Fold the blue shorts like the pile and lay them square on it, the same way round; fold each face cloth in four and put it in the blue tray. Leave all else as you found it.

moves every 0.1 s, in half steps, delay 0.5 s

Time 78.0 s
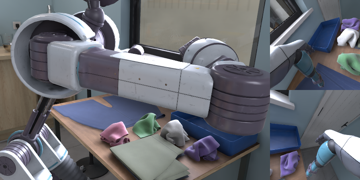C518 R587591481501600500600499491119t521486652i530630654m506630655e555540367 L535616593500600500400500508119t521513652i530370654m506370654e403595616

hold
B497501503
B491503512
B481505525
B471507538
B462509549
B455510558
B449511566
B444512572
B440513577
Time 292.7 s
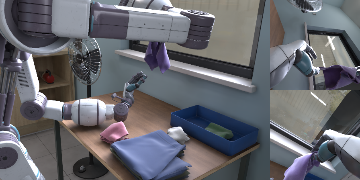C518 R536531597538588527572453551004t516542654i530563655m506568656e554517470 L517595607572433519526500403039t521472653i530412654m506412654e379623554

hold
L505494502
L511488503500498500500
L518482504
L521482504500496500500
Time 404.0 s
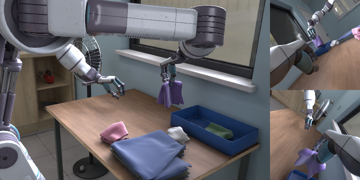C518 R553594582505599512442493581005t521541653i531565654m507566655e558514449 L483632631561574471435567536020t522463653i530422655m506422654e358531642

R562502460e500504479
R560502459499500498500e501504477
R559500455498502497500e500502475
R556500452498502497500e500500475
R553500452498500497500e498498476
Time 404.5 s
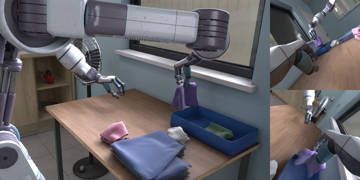C518 R571594574508599511442495581004t521541653i533564654m507566655e558516443 L483632631561574472435567536020t522463653i530422655m506422654e358531642

R551506448494500497500e500498479
R551512448494500497500e500500484
R549514449494500497500e498502485
R548516447494500497500e498502485
R547522446494500497500e499504487
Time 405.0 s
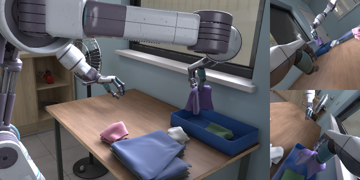C518 R587594562510599511443497582004t521540653i533564654m507566655e558517437 L483632631561574472435567536020t522463653i530422655m506422654e358531642

R546528447494500497500e499508489
R543526450494500497500m500488494e498506492
R538536453490500494500e499508498
R532548454487500494500t503531489e500510504
R526548465487500494500e500510509
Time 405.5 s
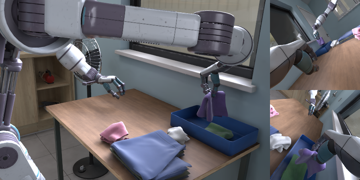C518 R600598548512599506443502582004t521540653i533564654m507566655e558517432 L483632631561574471435567536020t522463653i530422655m506422654e358531642

R520544475490500494500e500510512
R512544481491500496500e501512513
R509532488494500497500
R508516493
R502506496
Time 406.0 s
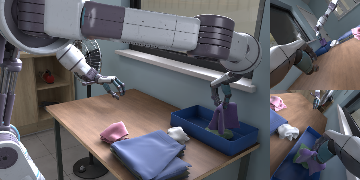C518 R610607535516599498443511581004t521540653i533564654m507565655e557520430 L483632631561574471435567536020t522463653i530422655m506422654e358531642

R499500498499500498500
hold
hold
hold
hold
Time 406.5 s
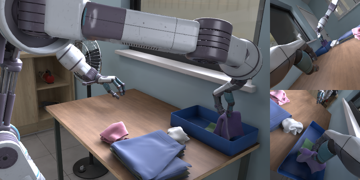C518 R613615531518598492443517581004t521540654i533564654m507565655e557522433 L483632631561574472435567536020t522463653i530422655m506422654e358531642

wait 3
R499504503497500499500
R498510505495500498500
R496516509492500498500
R494518510491500496500
R491520512488500495500
R491520512488500495500
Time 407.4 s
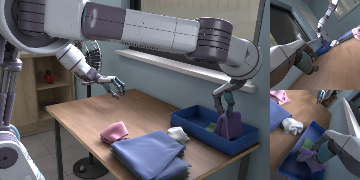C518 R613615531519598492444518581004t521540654i533564654m507565655e557522432 L483632631561574471435567536020t522463653i530422655m506422654e358531642

R490522515490500494500
R490520515490500494500
R489520513491500496500
R488518516493500495500e500496525
R488520516493500495500e500496528
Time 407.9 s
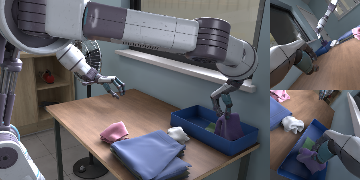C518 R612619532521597485444525579004t521540654i533563654m507565655e557522437 L483632631561574472435567536020t522463653i530422655m506422654e358531642

R488518516493500495500
R489518518493500495500
R488518516493502495500
R488518519493500495500
R489518518491500496500
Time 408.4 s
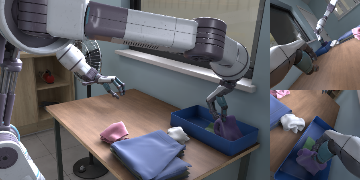C518 R610625536525594477446534577004t521540654i533563654m507565655e557523444 L483632631561574472435567536020t522463653i530422655m506422654e358531642

R488520516491500496500
R487518517493500495500
R487518517493500495500
R487518517493500495500
R488516516493500495500e495500532
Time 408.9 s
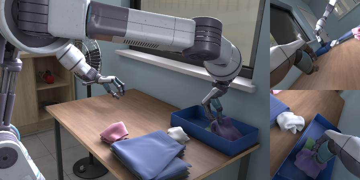C518 R607629540529591470448541575004t521540654i533563654m507564655e557523451 L483632631561574471435567536020t522463653i530422655m506422654e358531642

R490514515494500497500e496498530
R494510513494500497500
R495510507
hold
R498500501
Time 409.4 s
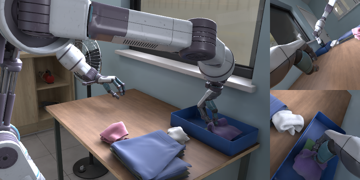C518 R604634544532587464450549572004t521540654i533563654m507564655e556525459 L483632631561574472435567536020t522463653i530422655m506422654e358531642

hold
hold
hold
hold
R499502503496500498500
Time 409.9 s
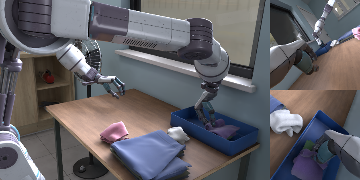C518 R602637547534585460451553570004t521540654i533563654m507564655e555525465 L483632631561574472435567536020t522463653i530422655m506422654e358531642

R496502505494500497500
R492504509492500493500i496484493
R491504512489500493500
R490504515488500491500
R490504515485500490500t504533488m500489495
R490506515485500490500i496484493
R488506516485500490500
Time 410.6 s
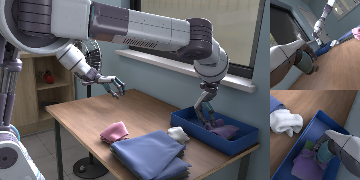C518 R602637547535584458452555568004t521540654i533563654m507564655e554525466 L483632631561574472435567536020t522463653i530422655m506422654e358531642

R489506513487500489500
R491504512488500491500i499483492
R494504510492500493500m500490495
R493504508493500495500e490498527
Ri492487494e494494517
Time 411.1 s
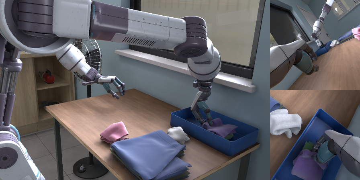C518 R600638550541575449457566562004t521539654i532562654m507563654e552524475 L483632631561574472435567536020t522463653i530422655m506422654e358531642

hold
Ri493486494
Ri496483492
Rt505533488
Rm501490495
